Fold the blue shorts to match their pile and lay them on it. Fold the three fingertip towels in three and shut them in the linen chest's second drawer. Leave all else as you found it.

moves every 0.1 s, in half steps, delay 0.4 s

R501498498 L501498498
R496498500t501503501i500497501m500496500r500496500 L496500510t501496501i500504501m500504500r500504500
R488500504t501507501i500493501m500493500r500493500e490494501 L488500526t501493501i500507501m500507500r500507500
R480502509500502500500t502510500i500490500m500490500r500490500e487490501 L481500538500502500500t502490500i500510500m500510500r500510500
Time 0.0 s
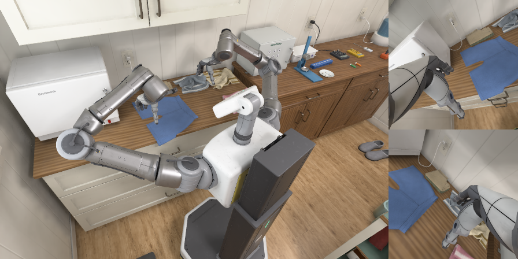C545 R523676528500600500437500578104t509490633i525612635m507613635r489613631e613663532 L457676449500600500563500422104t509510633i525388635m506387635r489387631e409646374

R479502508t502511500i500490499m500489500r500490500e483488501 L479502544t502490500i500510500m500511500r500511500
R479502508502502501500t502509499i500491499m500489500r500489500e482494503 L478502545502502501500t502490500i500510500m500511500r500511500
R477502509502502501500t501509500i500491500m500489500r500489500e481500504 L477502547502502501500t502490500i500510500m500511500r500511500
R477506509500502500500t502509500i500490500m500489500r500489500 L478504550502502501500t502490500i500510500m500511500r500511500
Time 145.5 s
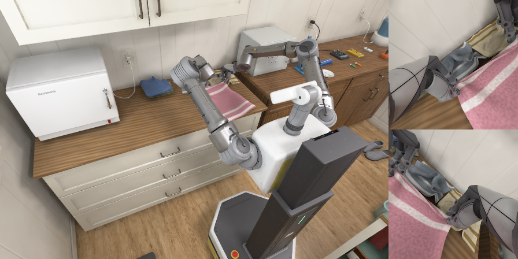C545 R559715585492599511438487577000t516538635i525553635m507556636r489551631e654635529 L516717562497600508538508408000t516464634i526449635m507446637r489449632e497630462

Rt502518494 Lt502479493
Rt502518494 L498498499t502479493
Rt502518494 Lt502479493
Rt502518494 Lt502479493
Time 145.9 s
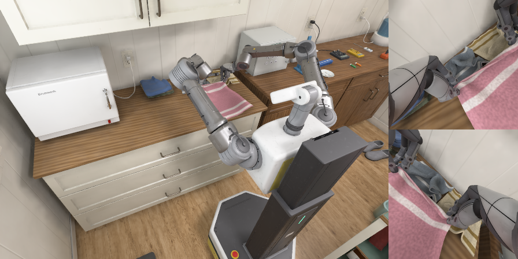C545 R558715587492599511438486577000t516538635i525553635m507556636r489551631e652637530 L513716567496599512533513406000t516464634i526449635m507446637r489449632e495632462

Rt502518494 L502498497t502479493
R502494494t502518494 L506494490502498501500t502479493
R502488489502496501500t502518494 L514488483502496501500t502479493
R504484486t502518494 L518484476502494501500t502479493
R504484486502494501500t502518494 L519484474502492501500t502479493
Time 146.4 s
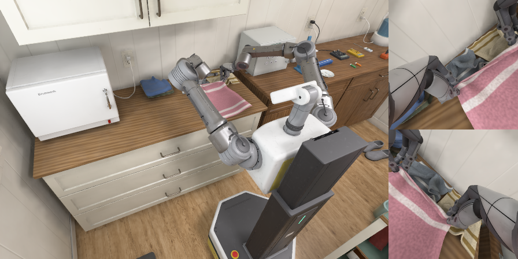C545 R558715588491599511438486577000t516538635i525553635m507556636r489551631e652637530 L513715567496599513532514406000t516464634i526449635m507446637r489449632e495632462

R505484484503494502500t502518494 L520486472502490501500t502479493
R509486482502494504500t502518494 L522486473502492501500t502479493
R510486480502496504500t502518494 L523486472503494502500t502479493
R512488477502498504500t502518494 L523488467505496503500t502479493e522474495
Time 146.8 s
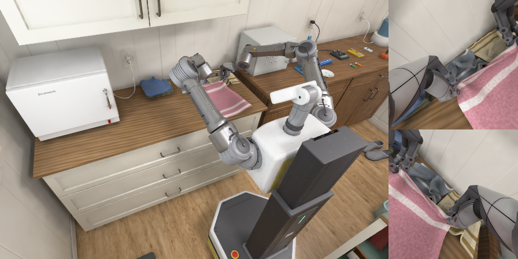C545 R558714587491599512437485576000t516538635i525553635m507556636r489551631e654636529 L515714565495599514534515407000t516464634i526449635m507446637r489449632e497628461

R516488472505498503500t502518494 L524488466505498503500t502479493
R519488470507498504500t502517494e515476488 L524488463505498503500t502479493
R520490468506500506500t502517494e516476486 L522490462508498503500t502479493
R522494466506500506500t502517495e519482489 L520496461508500503500t502479493
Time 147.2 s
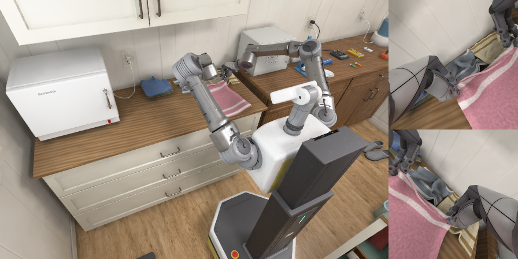C545 R560711583488598513434482573000t516538635i525553635m507556636r489551631e658634528 L520711559493598516540518410000t516464634i526449635m507446637r489449632e500622459

R524500466507500507500t502518495 L522502462508500505500t502479493
R525508464509500508500t502518495 L524506463512500508500t502479493
R524514466509500508500t502517494 L524512463513500509500t502479493
R524518466511500509500t502517494 L521516464513500506500t502479493
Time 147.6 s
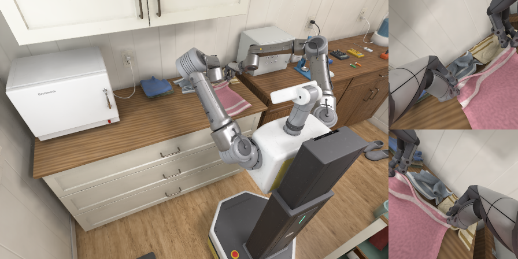C545 R564709578484597517434476571000t516538635i525553635m507555636r489551631e663628525 L525709552491597521541523412000t516464634i526449635m507446637r489449632e504615456

R520520468511500509500t502517494 L519522467513500506500t502479493
R517522470511500509500t502517494 L517524470513500506500t502479493
R516524475509500508500t502517494 L516522475511500505500t502479493
R514524478507500507500t502517494 L513524475508500505500t502479493
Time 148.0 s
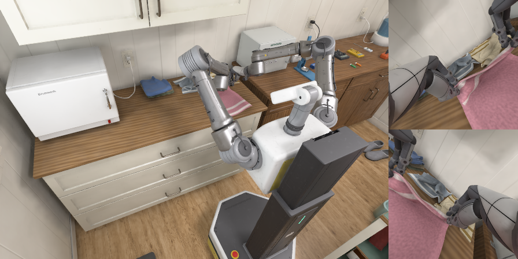C545 R569710570477594525436466569000t516538635i525554636m507556636r489551631e674631524 L530710543486594531539534415000t516463634i526449635m507446637r489449632e507613456

R513524480508500505500t502517495e509530508 L511526479507500504500t502479493
R512526481507500504500t502517495 L509526482508498503500t502479493
R508526484506500506500t502517495 L506526483508498503500t502479493e516524527
R506522487504500505500t502517494 L507524485507500504500t502479493
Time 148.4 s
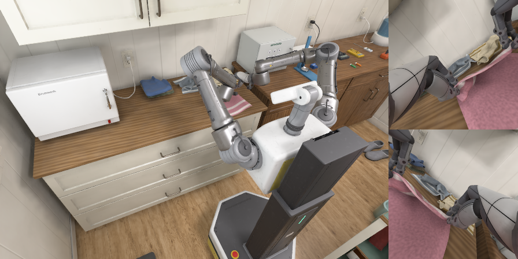C545 R573715565471591531439458567000t516538635i525554636m507556636r489551631e680638526 L533715538483590539538543418000t516463634i526449635m507446637r489449632e508615459

R505514492503500502500t502517494 L503514492t502479493
Rt502517494 L500504496t502479493
R498498496t502517495 Lt502480493
Rt502517495 Lt502480493
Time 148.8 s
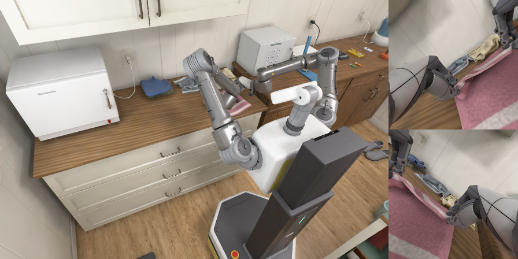C545 R575721562467587535441452564000t516538635i526554636m507556636r489551631e683644527 L535721535480588544537548421000t516463634i526448635m507446637r489449632e511620464

Rt502517495 Lt502480493
Rt502517494 Lt502479493
Rt502517494 Lt502479493
R497498498t502517494 L497500498t502480493
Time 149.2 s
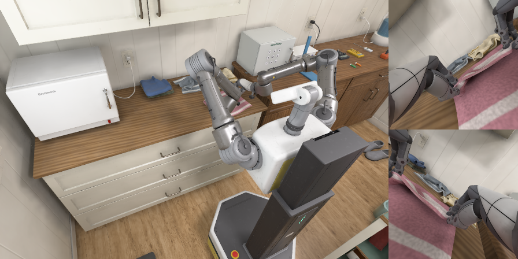C545 R576722561466587537441450564000t516538635i525554636m507556636r489551631e683647528 L536722534479587545536550421000t516463634i526448635m507446637r489449632e512621466

Rt502517495 Lt502480493
Rt502517495 Lt502479493
Rt502517495 Lt502479493
Rt502517494 Lt502479493
Rt502517494 L497492501t502480493
Rt502517494 L496482507t502480493
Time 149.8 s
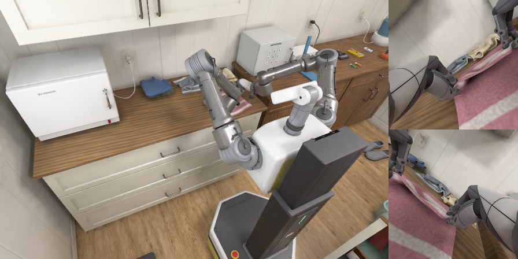C545 R575722561466587537441450564000t516539635i526554636m507556636r489551631e683647528 L536723534479587545536550421000t516463634i526448635m507446637r489449632e512621466

Rt502517495 L494476510498500499500t502479493
Rt502517495 L491472513t502479493
Rt502517495 L491472518498500499500t502479493
Rt502517494 L490476520497500498500t502479493
Rt502517494 L487478525497500498500t502479493
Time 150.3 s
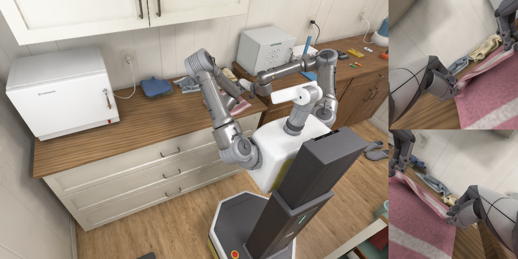C545 R575722561466587537441450564000t516538635i525554636m507556636r489551631e683647528 L535720536479587545537549421000t516463634i526448635m507446637r489449632e511619464

Rt502517494 L482482531497500498500t502479493
Rt502517495 L482486536497502498500t502479493
Rt502517495 L483488534t502479493
Rt502517495 L488494519498500499500t502479493
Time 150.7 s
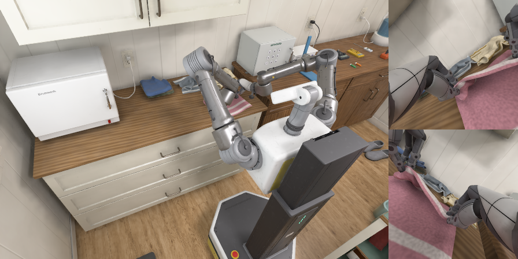C545 R575722561466587537441450564000t516538635i526554636m507556636r489551631e683647528 L533715541480588542537547420000t516463634i526448635m507446637r489449632e510616461

Rt502517494 L498504496502500501500t502479493
Rt502517494 L504514479504500500500t502479493
Rt502517495 L508520469506500502500t502479493e506512513
Rt502517495 L509524470506500502500t502479493
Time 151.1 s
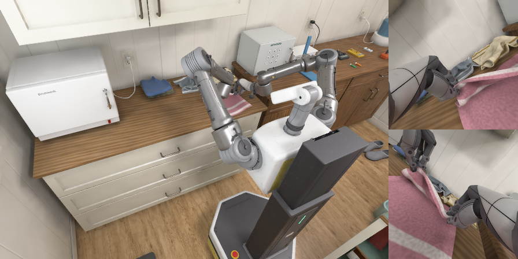C545 R575722561466587537441450564000t516539635i526554636m507556636r489551631e683647528 L530713548481590540537544418000t516463634i526448635m507446637r489449632e509617460

Rt502517495 L509524475503500502500t502479493
Rt502517494 L506524480503500502500t502479493
Rt502517494 L504524483503500502500t502479492
Rt502517494 L503518488t502479492
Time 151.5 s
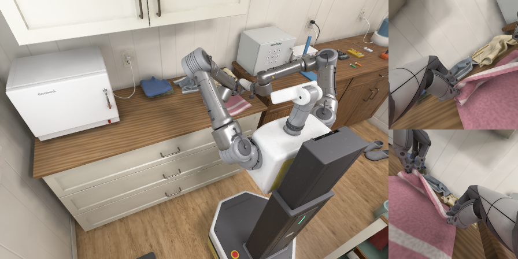C545 R575722561466587537441450564000t516539635i526554636m507556636r489551631e683646528 L531717543481588544537548420000t516463634i526448635m507446637r489449632e509619462

Rt502517495 Lt502479493
Rt502517495 Lt502479493
Rt502517495 Lt502479493
Rt502517494 Lt502479493
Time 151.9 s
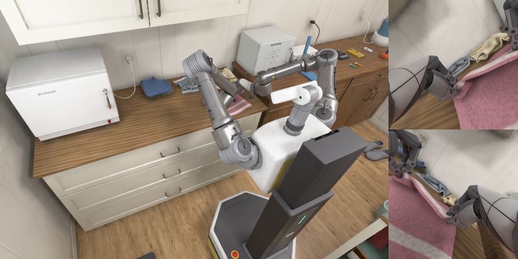C545 R575722561466587537441450564000t516539635i526554636m507556636r489551631e683646528 L532722540479587545536550421000t516463634i526448635m507446637r489449632e510622465

Rt501514495i498493497m500497498r500503501 Lt502482494i496508497m499507496r500497500
Rt500502498i500506501m500508500r500509501 Lt500495498i499494501m500494499r500492500
Rt498489499i501518501m500515500r500519501 Lt498509499i501478502m500483499r500481501
Rt498485499i500524500m500518500r500521500 Lt498514500i502475501m500480500r500479500
Rt497484500i500521499m500513500r500514499 Lt497517501i500479500m499486499
Rt499492500i499512499m500510500r500509499 Lt498514500i499489498m500490499r500491499
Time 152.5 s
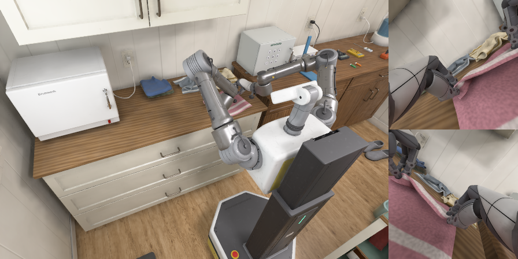C545 R575722561466587537441450564000t516538635i525553635m507556636r489553632e683646528 L532722540479587545536550421000t516463634i525448635m507446637r489447632e510622465

Rr500506500 Lt498511500r500494500
Rr500505500 Lt498510500i499499499m500496500
hold
Ri500499500
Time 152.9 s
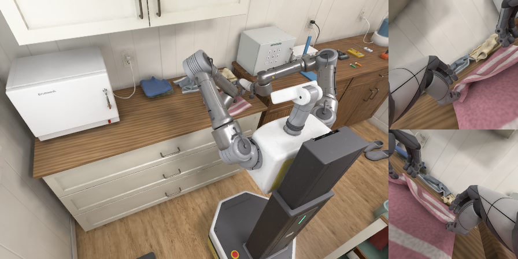C545 R575722561466587537441450564038t514523634i525578636m507576636r489574631e683646528 L532722540479587545536550421035t515474634i526422636m506425635r489425631e510622465

hold
Lt499507501
R501498498498500496500 L499502494498500499500
R502498497493500493500 L500502493492500495500
R502496494488500490500 L504502490485500493500t499506501
R501496491485500486500 L505502489481500493500
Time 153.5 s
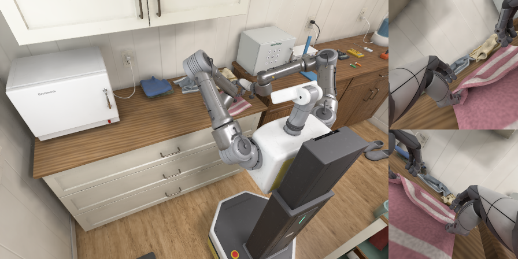C545 R575722561466587537441450564040t514522634i525578636m507579636r489579631e683647528 L532722540479587545536550421041t514478633i525421635m506421635r489421632e510622465

R503496492485500486500 L506502487479500492500
R504498490484500485500 L506500487480500490500t499505501
R505498489485500483500 L507500485480500490500
R505496489485500486500 L508500484482500491500
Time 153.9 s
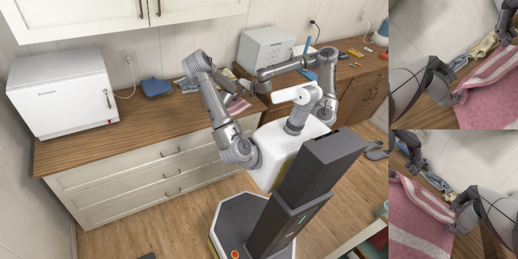C545 R576723560473592529438460567040t514523634i525578636m507579636r489579631e681641527 L533722538483592536538540417041t514478634i525421635m506421635r489421632e509620463

R506498487487500487500 L509502482484500492500t500502501
R508500484487500487500 L513502480484500492500e502494494
R509500482486500489500 L514500478485500493500t500501500e502494494
R512500481488500490500e482476491 L515500476485500493500t500501500e496496495
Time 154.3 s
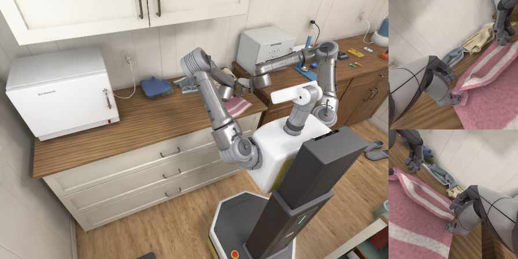C545 R578723558482596519434474571040t514523634i525578636m507579636r489579631e677635525 L535723535489597524540526412043t513480634i525421635m506421635r489421632e508617460

R511500483489500488500 L514502474487500491500t500500499e493498496
R509500482489500488500 L514500474487500491500t500499500
R510498480491500492500 L514500474489500495500
R512498481494500494500 L516498475492500497500
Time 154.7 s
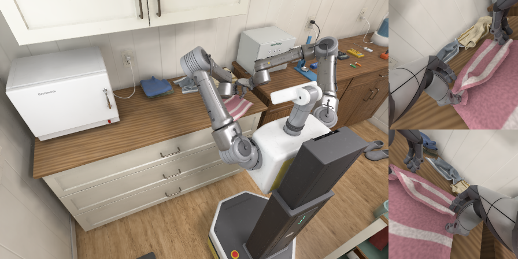C545 R580723555491599509433487573040t514523634i525578636m507579636r489579631e674629523 L538723531494599512541513410043t513480635i525421635m506421635r489421632e508615458

R513496480 L517498473t500499500
R513496480498500499500 L516496472497500498500
R510496480498500499500 L514496474497502498500
R509496482 L512496477498504499500
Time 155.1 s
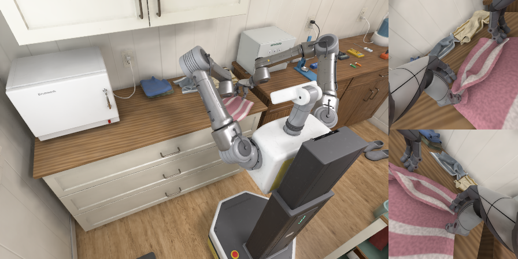C545 R583724550499600502432498574040t514523634i525578636m507579636r489579631e672624521 L542724524499600502542502409041t514478635i525421635m506421635r489421632e507614457

R511494483498498499500 L511494479500504500500
R511488483500498500500 L510488480502506501500
R509484482502498501500 L511484483502508501500
R508480484 L509480482503508499500
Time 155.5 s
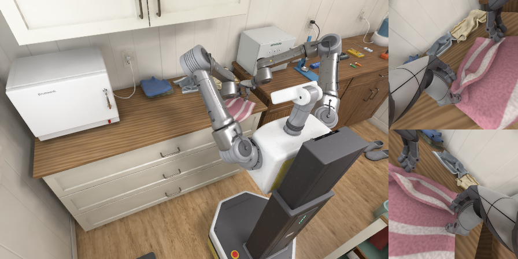C545 R586723547499600501432499574040t514523634i525578636m507579636r489579631e675624520 L545723519500600500541500409041t514478635i525421635m506421635r489421632e508612456

R510478485502498501500 L508478484503506499500
R508478484 L507478485500506500500
R506476487 L506476487500506500500e501486484
R506474487500498500500 L505474489502506501500
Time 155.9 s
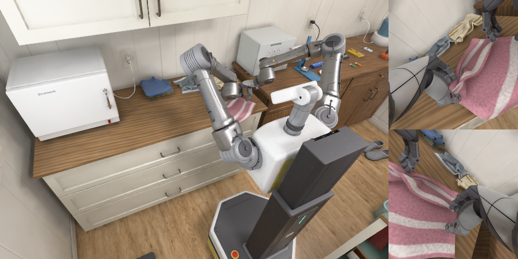C545 R588720544499600501431498573040t514523634i525578636m507579636r489579631e679622518 L548720515499600502536502407041t514478635i525421635m506421635r489421632e507609453

R508474488502498501500e513488487 L505476489502506501500
R506476490 L505476489500506500500
R503482492 L503482492500504500500
R500490496
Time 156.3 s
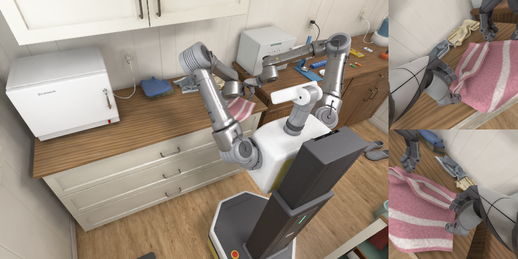C545 R589716541498600502431498572040t514523634i525578636m507579636r489579631e682621516 L549716513499600503532503405041t514478635i525421635m506421635r489421632e507607450

hold
hold
L499498497
R496498500500498500500 L497496501500496500500t501495500i500503500m500503500r500504500
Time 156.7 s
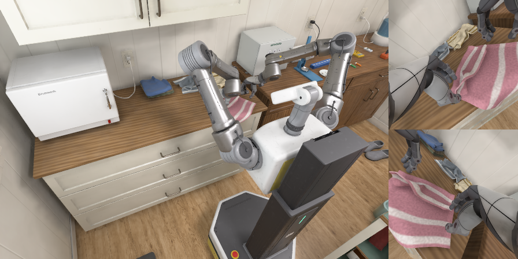C545 R591711540498600503430496571040t514523634i525578636m507579636r489579631e685619513 L550712512499600503529503404041t514478635i525421635m506421635r489421632e507604446

R487496506500496500500 L491496506500488500500t501494500i500505500m500505500r500506500
R480494513498494499500 L488500511498482499500t501494500m500505500
R475494517498494499500 L485500512498480499500t501495500i500505500m500505500r500506500
R474494519500494500500 L484500514498478499500t501495500i500505500m500505500r500506500
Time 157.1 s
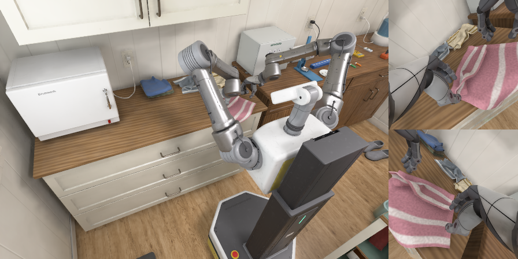C545 R590711540498600502430497571040t514523634i525578636m507579636r489579631e685619513 L550711512499600503530503405039t514477635i525422635m506422635r489422632e507604446

R474496519500492500500 L485498512498476499500t501495500i500505500m500505500r500506500
R472496518498492499500 L488498511498476499500t501495500i500505500m500505500r500506500
R471496519499492497500 L488498511498474499500t501495500i500505500m500505500r500506500
R470498521501492498500 L489500510498474499500t501495500i500505500m500505500r500506500
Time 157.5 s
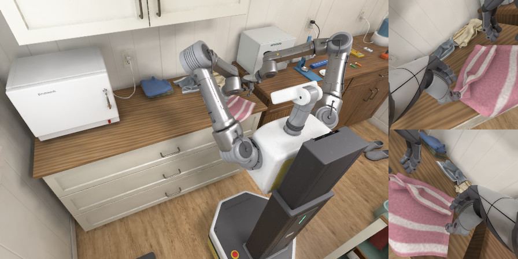C545 R586710544499600501427498568040t514523634i525578636m507579636r489579631e681620515 L547712515499600501544502410025t515470635i525428635m506428635r489430632e508605448

R468500520500492500500 L493500507498474499500t501495500i500505500m500505500e520504517
R471504519500492500500 L494502506498474499500t501496500i500505500m500505500
R472508518500492500500e472518518 L494506506499476497500t500496498i500502499m500501499
R472514518500494500500 L495510504498476496500t500499500i500501500m500501500
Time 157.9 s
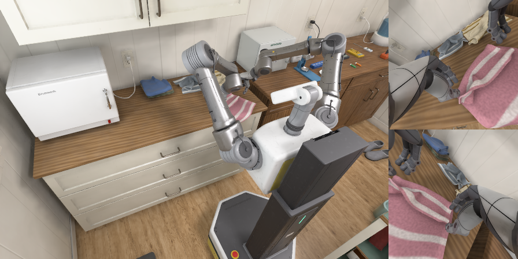C545 R580710548500600500423500563040t514523634i525578636m507579636r489579631e678622518 L545711518500600500559500419015t516464635i525434635m506434635r489436632e510606450

R470518517502494501500 L496512502497478498500t500497499i500502499m500501499
R476518515501494503500 L496514502498480499500t500492498i499505499m500503499
R480516513501494503500 L499512502499480497500t501486495i499508497m500504498
R483510508 L500508500499486497500t499502501i500498501m500499501
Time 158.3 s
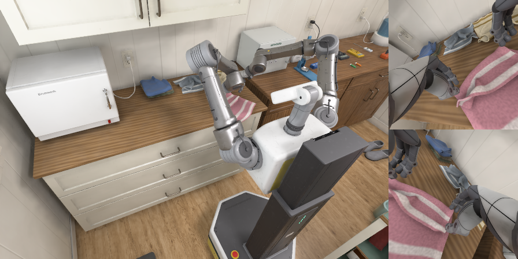C545 R573712554501600500419501558040t514523634i525578636m507579636r489579631e671626523 L543713520503600498575497434005t517459634i525438635m506438635r489439632e514607455

R492504502 Lt499502501i500499501m500499501
Li500499500
L499498497500500500500t499504501i501500500
hold
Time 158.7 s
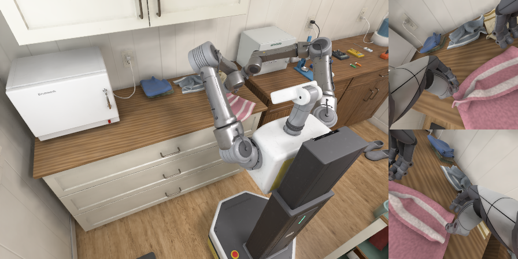C545 R568716557500600500417500555040t514523634i525578636m507579636r489579631e668630525 L543716521504600498583495444000t518453632i524442634m506441634r489439632e516609457

R499504497 L501504498i500499501
R499512497 L502512497
R499520494 L502520497
R499524494 L502524497
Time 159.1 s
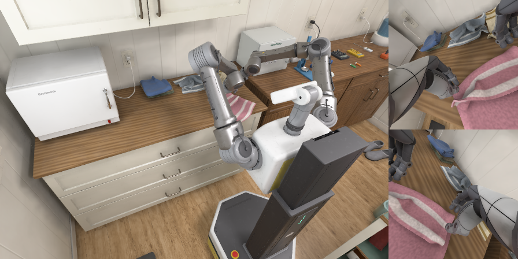C545 R568716557499600500417500555040t514523634i525578636m507579636r489579631e667631526 L543716521505600497583495445001t517457634i525440635m506440635r489439632e516610458

R499524494 L503526495
R499524494 L505526496
R499522494 L504522498
R497520493 L502520497e510512514
